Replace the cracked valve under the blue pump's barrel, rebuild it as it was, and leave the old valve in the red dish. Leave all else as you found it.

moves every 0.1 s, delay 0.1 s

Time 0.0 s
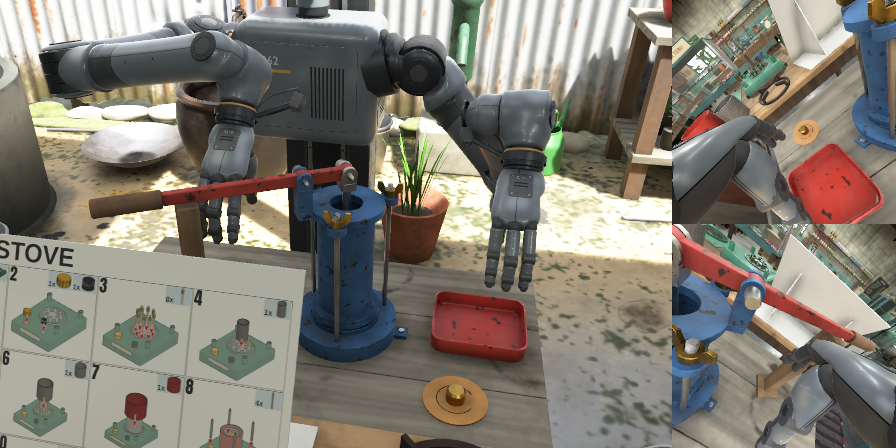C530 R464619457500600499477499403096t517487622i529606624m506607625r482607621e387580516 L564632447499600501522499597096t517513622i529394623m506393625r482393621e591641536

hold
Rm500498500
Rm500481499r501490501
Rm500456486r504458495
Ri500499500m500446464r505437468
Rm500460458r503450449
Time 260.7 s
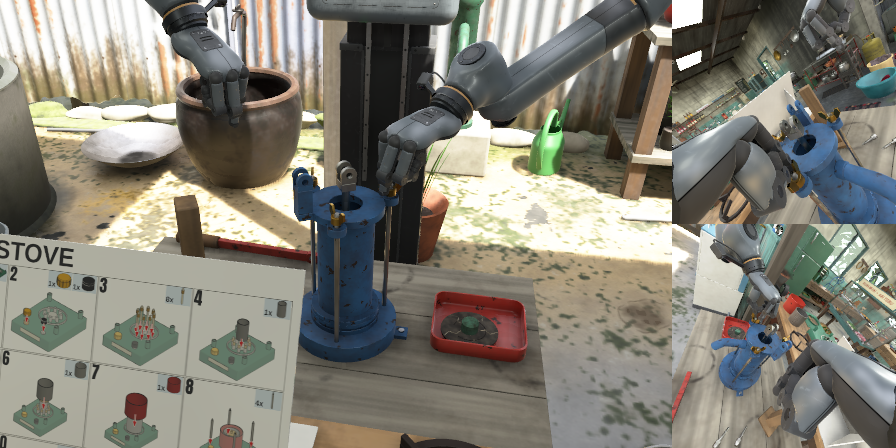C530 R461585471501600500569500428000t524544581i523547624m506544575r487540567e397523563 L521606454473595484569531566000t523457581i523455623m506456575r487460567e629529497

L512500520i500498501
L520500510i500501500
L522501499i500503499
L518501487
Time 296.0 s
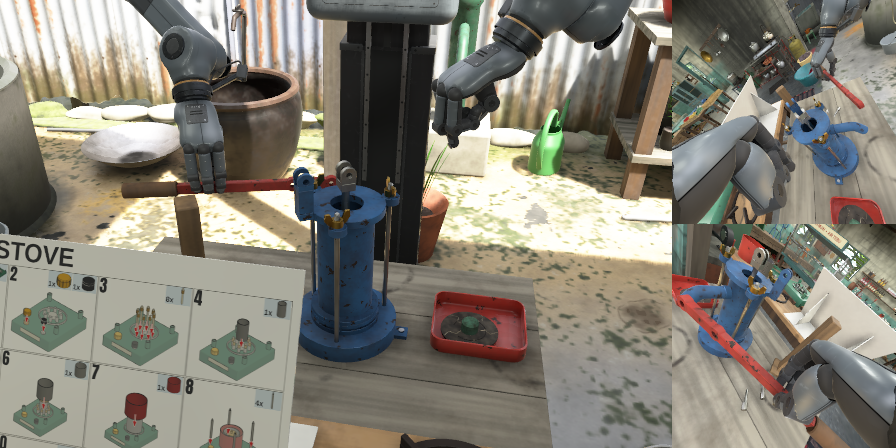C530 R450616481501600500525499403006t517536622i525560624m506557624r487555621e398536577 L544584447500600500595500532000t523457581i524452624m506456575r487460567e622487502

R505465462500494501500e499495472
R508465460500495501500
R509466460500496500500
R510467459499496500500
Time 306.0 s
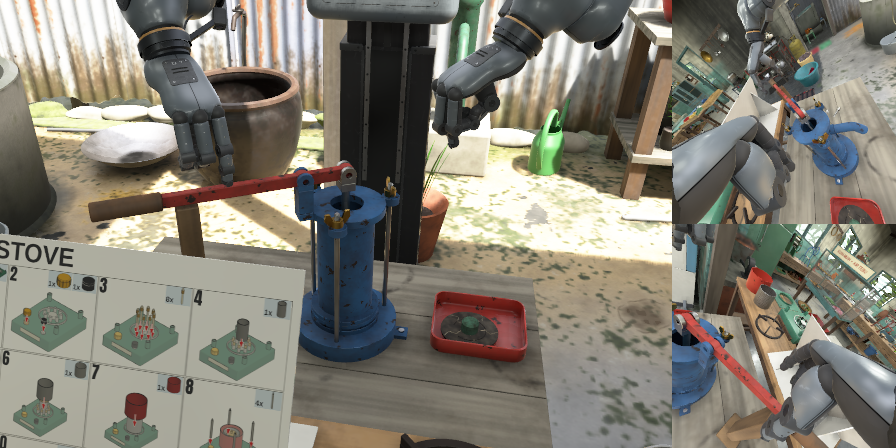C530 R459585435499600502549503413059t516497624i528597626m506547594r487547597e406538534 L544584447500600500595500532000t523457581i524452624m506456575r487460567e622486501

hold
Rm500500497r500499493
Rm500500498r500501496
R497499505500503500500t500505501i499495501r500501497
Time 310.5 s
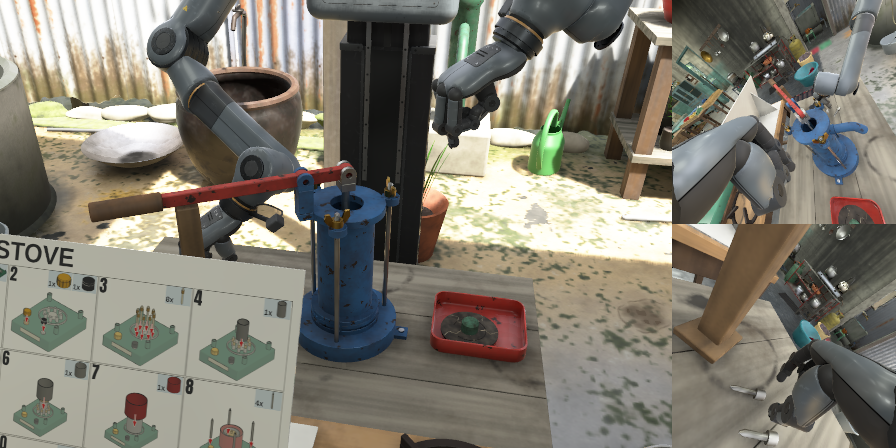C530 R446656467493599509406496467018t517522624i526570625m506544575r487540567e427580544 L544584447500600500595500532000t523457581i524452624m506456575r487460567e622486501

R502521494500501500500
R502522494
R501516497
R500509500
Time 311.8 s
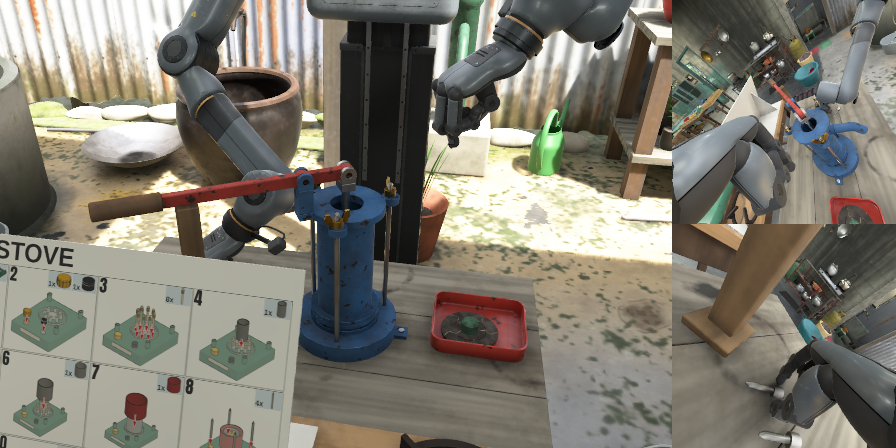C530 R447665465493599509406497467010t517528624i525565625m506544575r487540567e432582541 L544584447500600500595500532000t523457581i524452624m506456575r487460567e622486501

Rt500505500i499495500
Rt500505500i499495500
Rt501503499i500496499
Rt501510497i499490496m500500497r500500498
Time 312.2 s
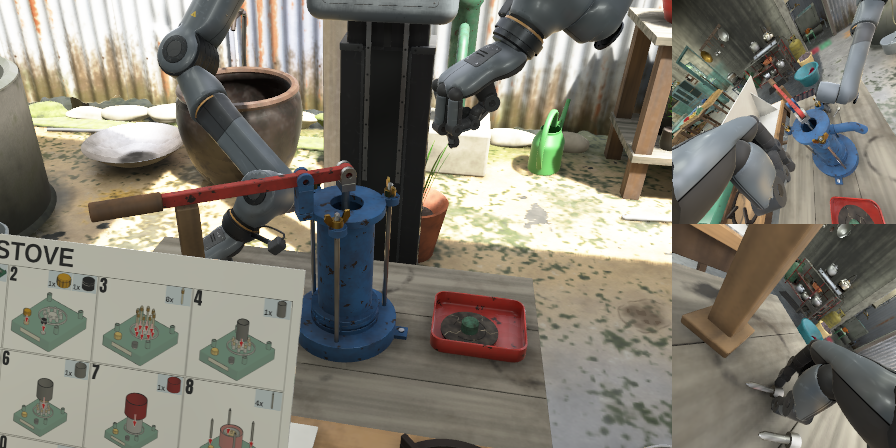C530 R447665465493599509406496467004t516532624i525560626m506544575r487540567e432582541 L544584447500600500595500532000t523457581i524452624m506456575r487460567e622486501

Rt502517494i499483492r500500497
Rt502520493i498482492m500500497r500500497
R500498500t504520493i499481492m500500497r500500497
R500490500m500500497r500500497
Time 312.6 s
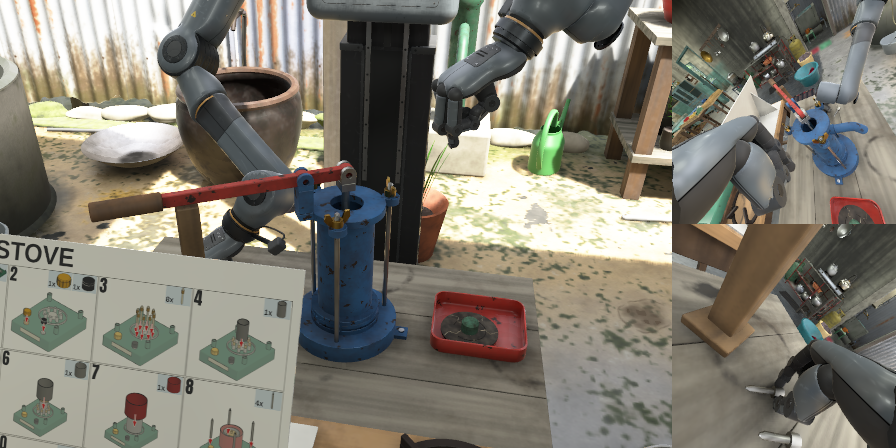C530 R447665465493599509406496467001t515533623i524558624m506544572r487540564e432582541 L544584447500600500595500532000t523457581i524452624m506456575r487460567e622486501

R500480501m500500497r500500497e490494501
R500468502500502498500m500500497r500500497e485491503
R499459503501505496500e484490505
R499453505502506494500t506519494m500500497r500501497e484491507
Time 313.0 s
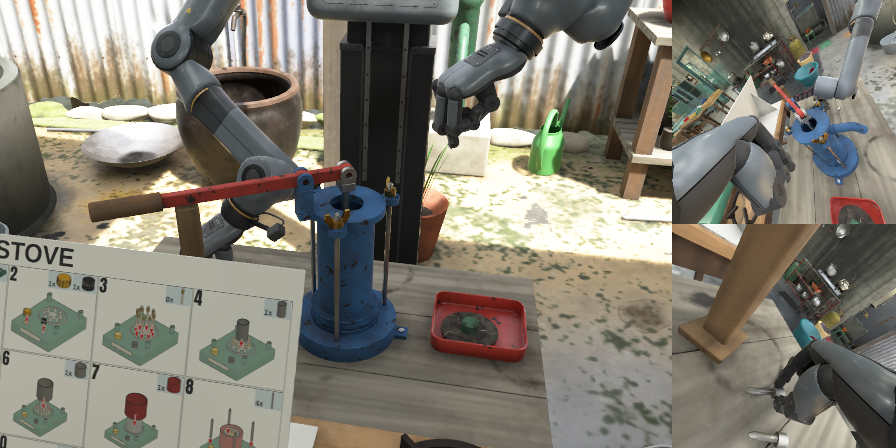C530 R447657465494599509405497468001t514534623i524558625m506544568r487540561e428580542 L544584447500600500595500532000t523457581i524452624m506456575r487460567e622487502

R501450506502507493500e486491507
R504449505502508492500m500500497r500501498e490493504
R508450504502508492500e494495500
R514453503502508493500e500499495
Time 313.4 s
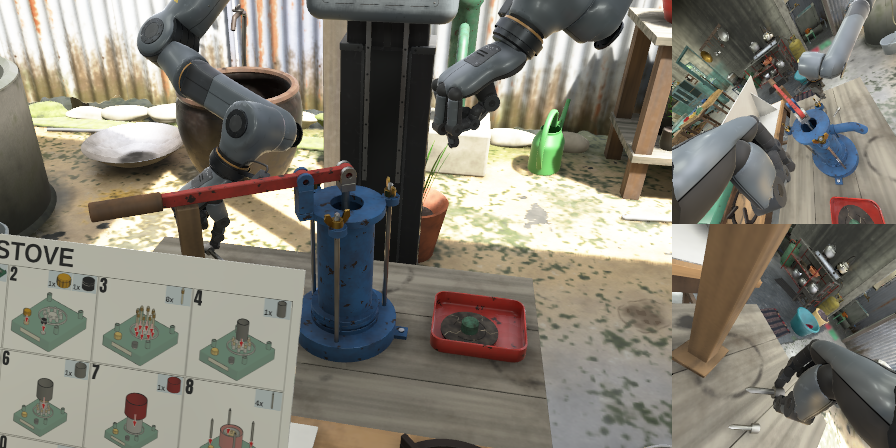C530 R448636468506599511403508479001t514534623i524558625m506544565r487541558e422576545 L544584447500600500595500532000t523457581i524452624m506456575r487460567e622486501

R521454501502508493500t506519494m500501499r500501499e495486483
R528458499502507493500e485465469
R532461498502506494500e484453462
R534464499503506494500e492455462
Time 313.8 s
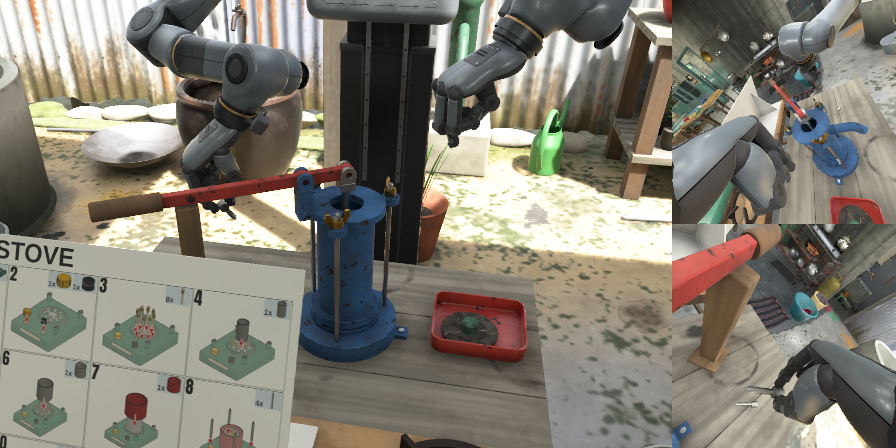C530 R457616468518598511402519489001t515534623i524558625m506545563r487542557e419569539 L544584447500600500595500532000t523457581i524452624m506456575r487460567e622486502

R535465499502506494500e499461466
R535466498502506494500e504467470
R533468498502505495500e508472473
R529474497502504495500t507519493r500501500e510480478
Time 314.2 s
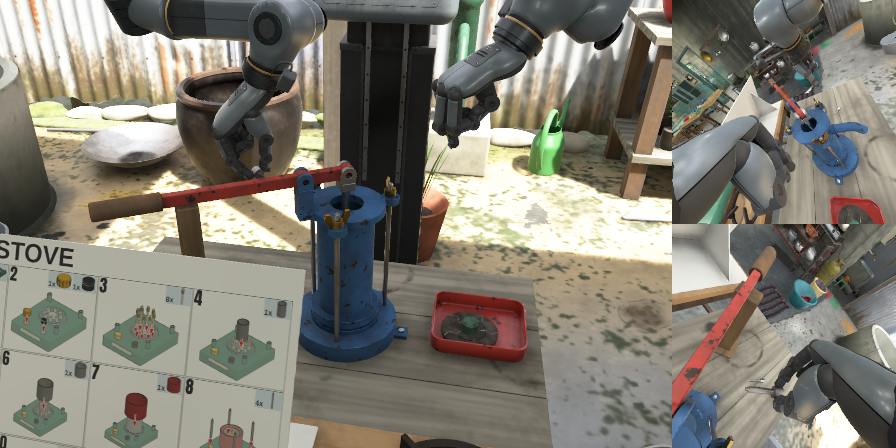C530 R472601468526596511404527498001t515534623i524558625m506545563r486542556e417552524 L544584447500600500595500532000t523457581i524452624m506456575r487460567e622486502

R523482496501504496500e509485483
R515495493e507487487
R507505493e504490492
R502506495e501492496
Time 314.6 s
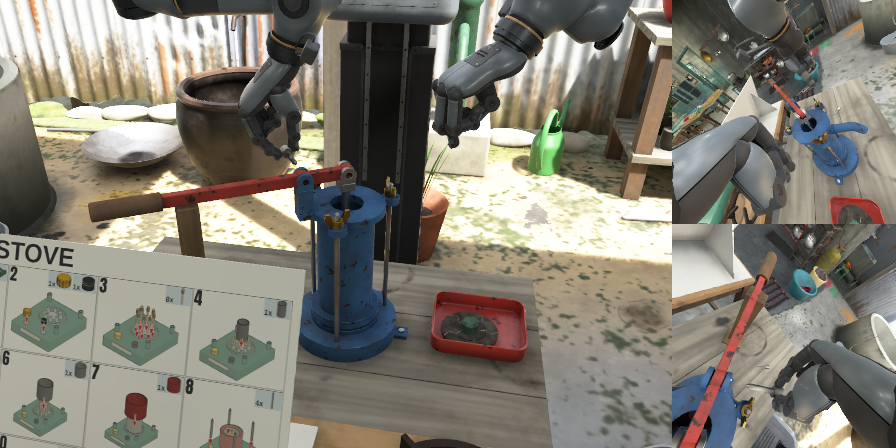C530 R482594466532594511405531504001t516534623i525558625m506545563r486543556e421545516 L544584447500600500595500532000t523457581i524452624m506456575r487460567e622487502

hold
hold
hold
hold
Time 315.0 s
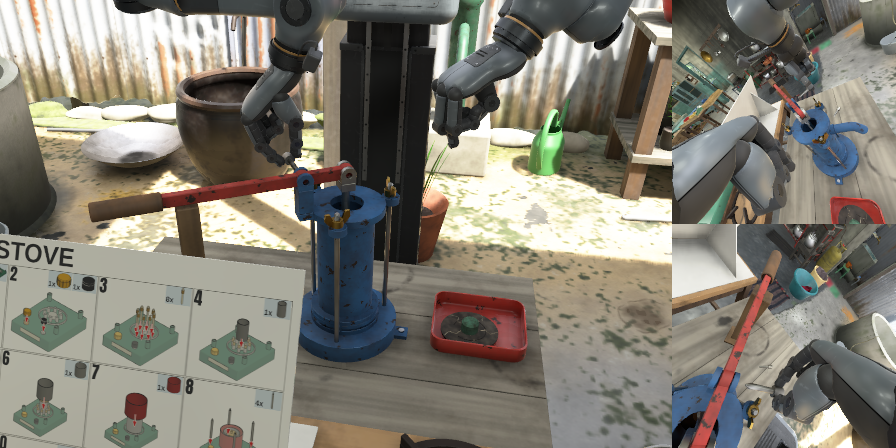C530 R483595464532594511405532504001t516534623i525558625m506545563r486543556e421543515 L544584447500600500595500532000t523457581i524452624m506456575r487460567e622486501

hold
R501499499501499500500e501495497
R501499499502499500500e502491495
R500499499502499501500e502490495
R500499499502499501500e502492496
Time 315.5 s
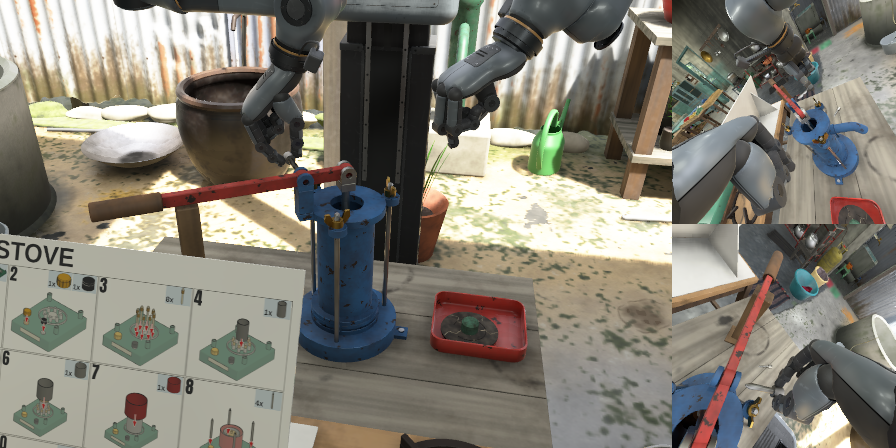C530 R483595464532594513405532503001t516534623i525558625m506545563r486543556e422541514 L544584447500600500595500532000t523457581i524452624m506456575r487460567e622487502

R501499499502499500500e502492496
R501499499502499500500e501489496
R500499499502499501500e502491496
R501499499502499501500e503493496
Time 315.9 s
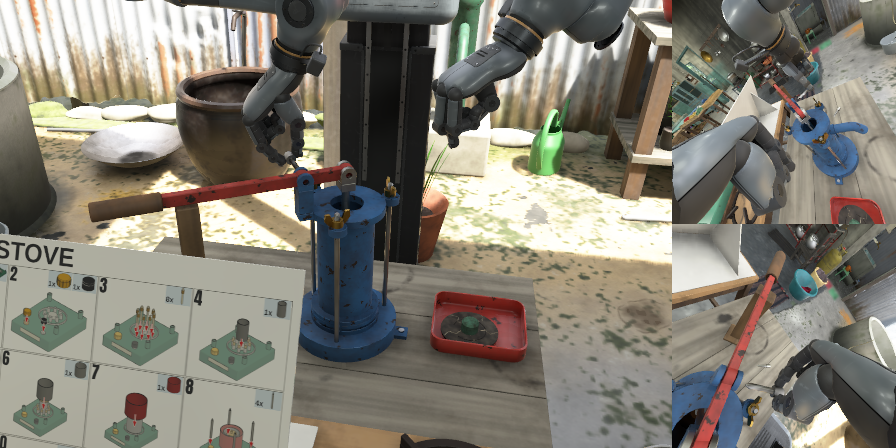C530 R483595464531594516405531503001t516534623i525558625m506545563r486543556e422537512 L544584447500600500595500532000t523457581i524452624m506456575r487460567e622487502

R501500500502499500500e503492496
R501499500502499500500e501490497
R500499499502499501500e501490497
R501499498501499501500e503491496
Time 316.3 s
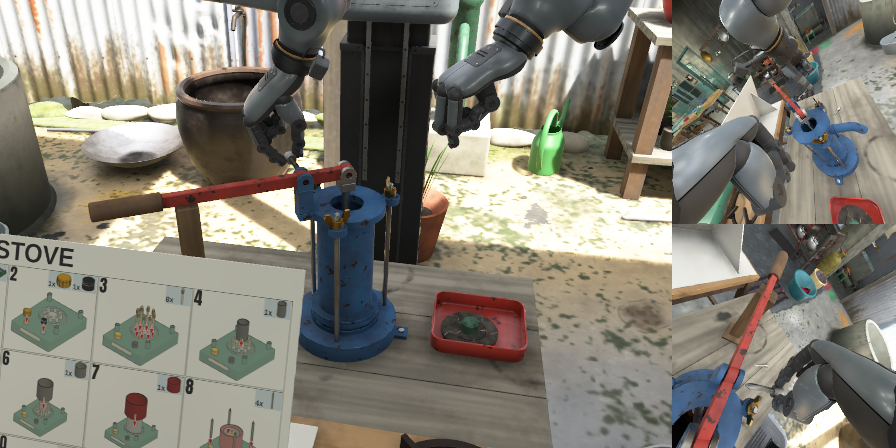C530 R483595464530593519405530502001t516534623i525558625m506545563r486543556e423533511 L544584447500600500595500532000t523457581i524452624m506456575r487460567e622486501

R502499496e505492495
R502500495e504492496
R502500495e504492496
R501500495e503493497
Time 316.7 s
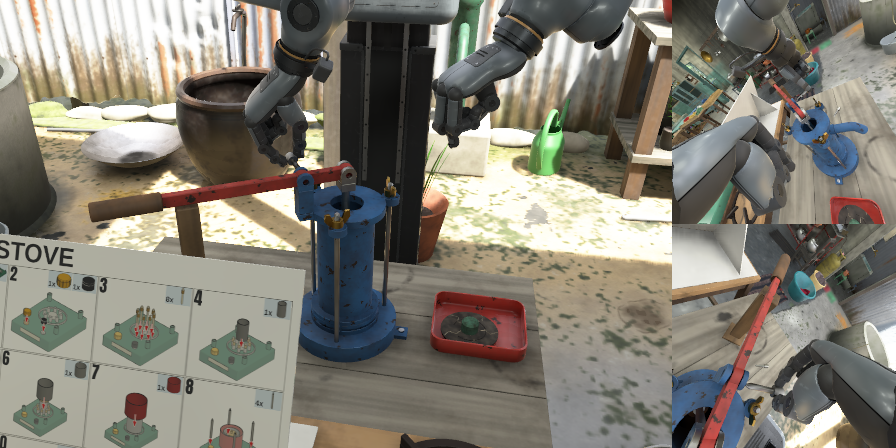C530 R484595462529594521404529502001t516534623i525558625m506545563r486543556e425529509 L544584447500600500595500532000t523457581i524452624m506456575r487460567e622486501

R501499495e503491497
R502499495e505493496
R500500500500500500500e500501500
hold
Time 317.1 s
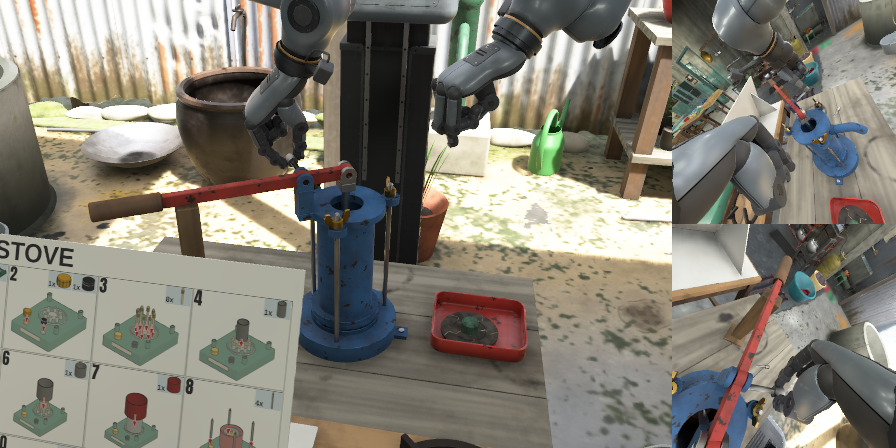C530 R484594461529593521404529502001t516534623i525559625m506545563r486543556e427526507 L544583448500600500595500532000t523457581i524452624m506456575r487460567e622486501

hold
hold
hold
hold
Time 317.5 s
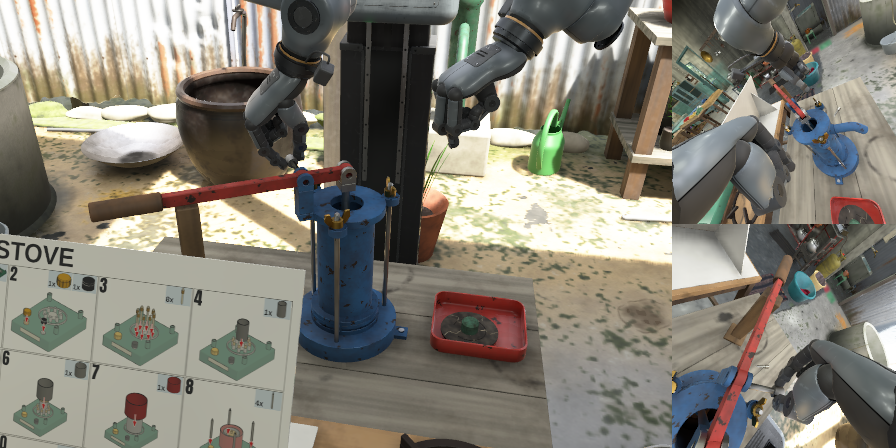C530 R484595461529593521404529502001t516534623i525559625m506545563r486543556e426527508 L544584447500600500595500532000t523457581i524452624m506456575r487460567e622487502

R500499503
R498499506e497493502
R498500505e498492501
hold
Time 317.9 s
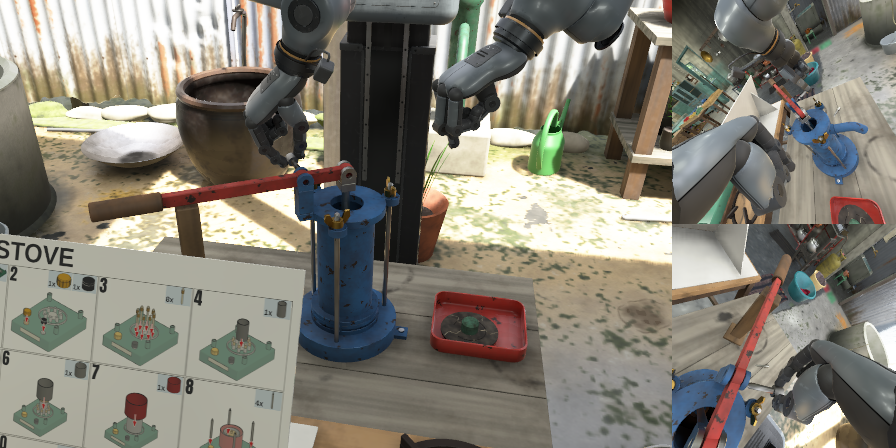C530 R484595462529593521404529502001t517534623i525559625m506545563r486543556e425526508 L544584447500600500595500532000t523457581i524452624m506456575r487460567e622486501

R500500501
hold
hold
hold
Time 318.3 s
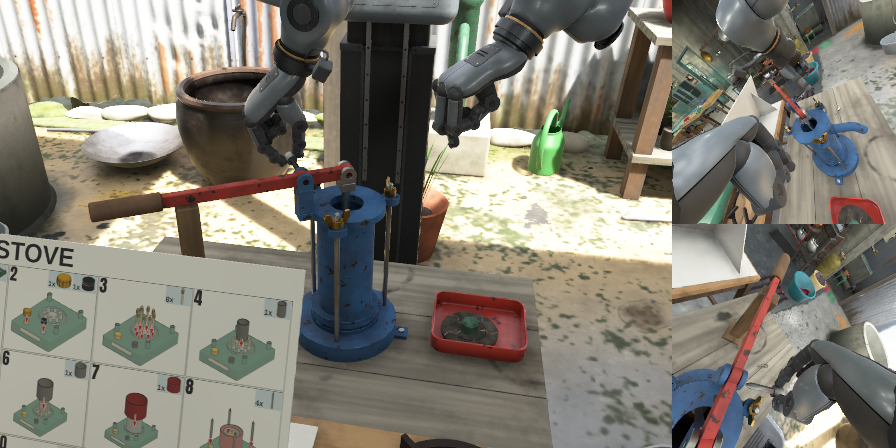C530 R484595463529593521404529502001t517534623i525559625m506545563r486543556e425525508 L544584447500600500595500532000t523457581i524452624m506456575r487460567e622486502

R500500501499500499500
R500500501498501499500
hold
R500500500498501500500
R500500500498501499500
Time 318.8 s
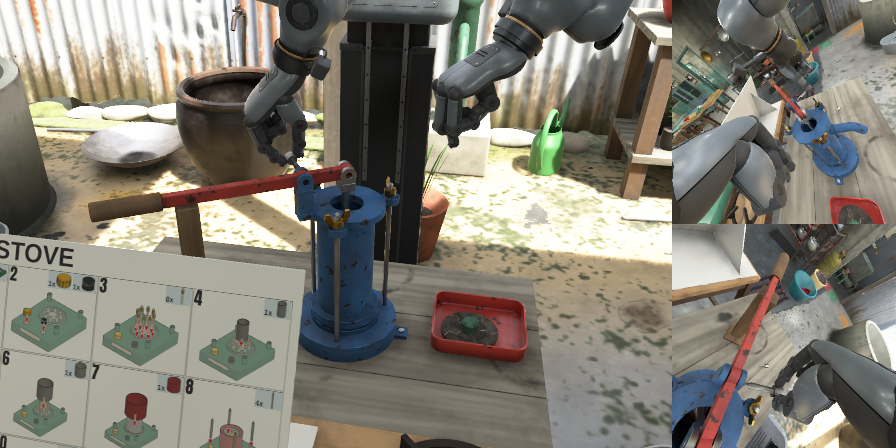C530 R484595463530594519405530502001t517534623i525559625m506545563r486543556e424525509 L544584447500600500595500532000t523457581i524452624m506456575r487460567e622487502

R500500500498501499500
R500500501498501499500
R500500501498501499500
R500500500498501500500
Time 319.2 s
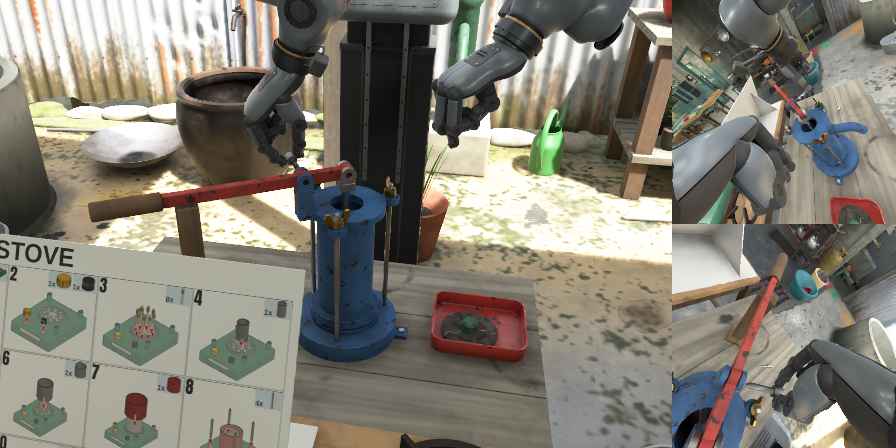C530 R484595463531594516405531502001t517534623i525559625m506545563r486543556e423525510 L544584447500600500595500532000t523457581i524452624m506456575r487460567e622487502

R500500500498501500500
R500500500498501499500
R500500500498501499500
hold
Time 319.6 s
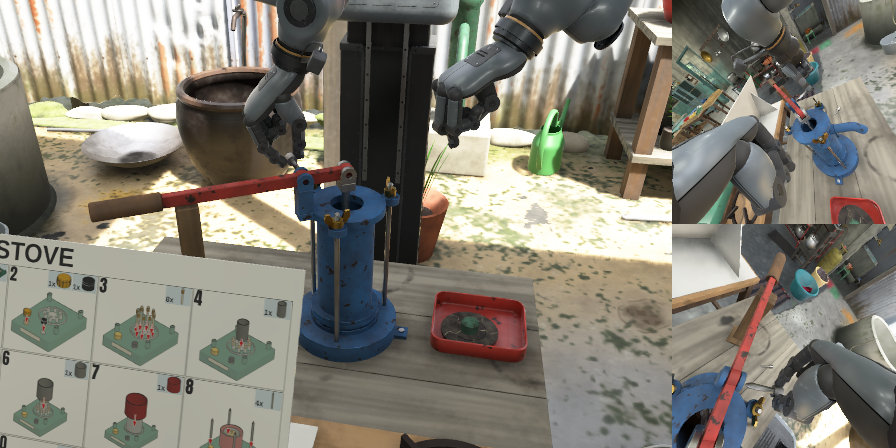C530 R484595463532594512405532503001t517534623i525559625m506545563r486543556e422525511 L544584447500600500595500532000t523457581i524452624m506456575r487460567e622487502

R500500501498501499500
hold
R500500500498501500500
R500500500498501500500
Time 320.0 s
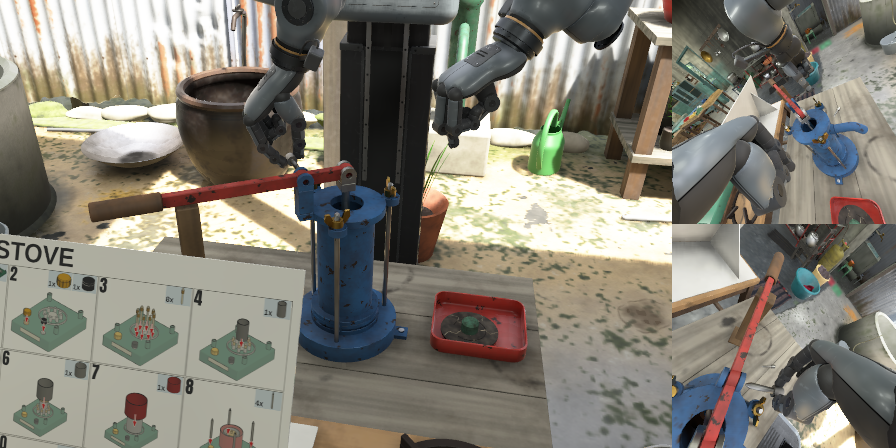C530 R484595463533594509406533503001t517534623i525559625m506545563r486543556e421525511 L544584447500600500595500532000t523457581i524452624m506456575r487460567e622487502

R501500500498501499500
R501500499
R501500497
R502500495
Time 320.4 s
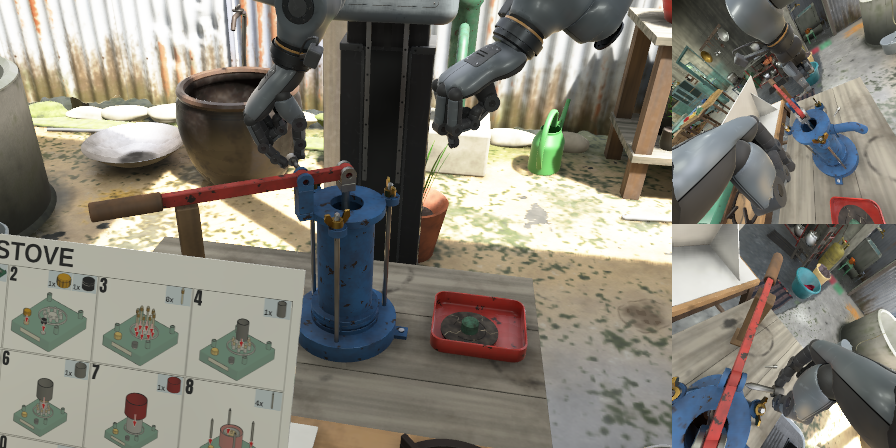C530 R484595462534594507406534504001t517534623i525559625m506545563r486543556e421525512 L544584447500600500595500532000t523457581i524452624m506456575r487460567e622487502

R502499494
R502499495
R502500495
R502500495
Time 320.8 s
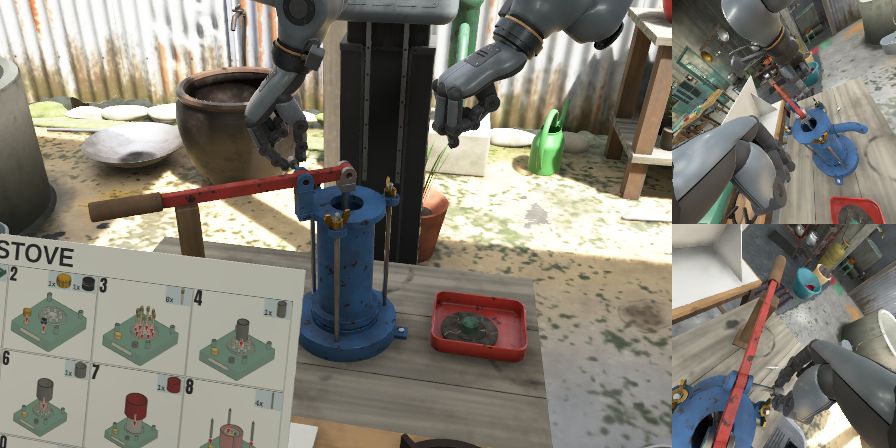C530 R485595460534594507406534504001t517534623i525559625m506545563r486543556e422526511 L544584447500600500595500532000t523457581i524452624m506456575r487460567e622487502

R501499495
R502499495
R502500495
R502500495
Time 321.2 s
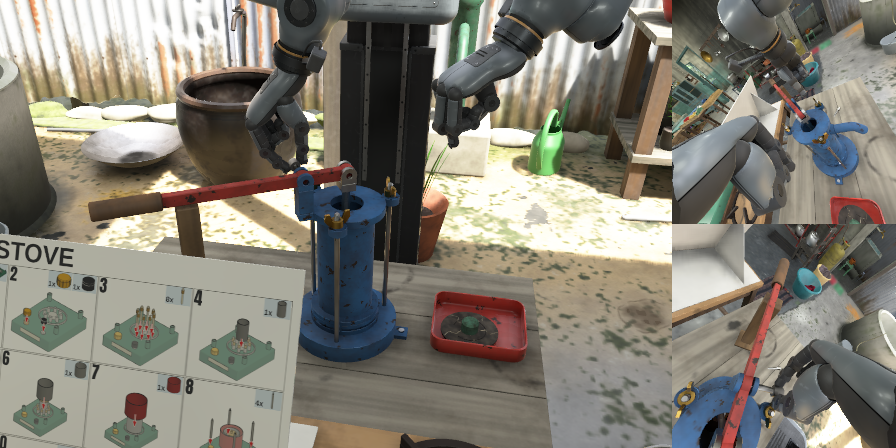C530 R485595458534594507406534504001t517534623i525559625m506545563r486543556e424526509 L544584447500600500595500532000t523457581i524452624m506456575r487460567e622486502

R502500495t504518494i498479491
R502499495
R502499495
R502500495
